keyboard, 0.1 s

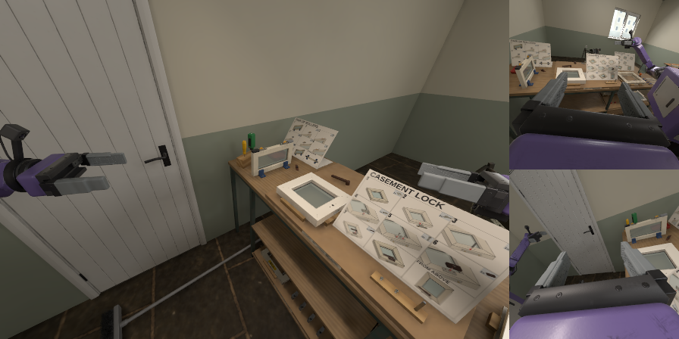R 362 198 294, -73 7 68, 68 21 70, 94. L -325 205 325, 96 7 26, 26 2 -97, 94. Base. Head 2 32. Camera 1521, 0 53 85, 100 0 0

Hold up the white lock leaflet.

B 24 -1 -3.1
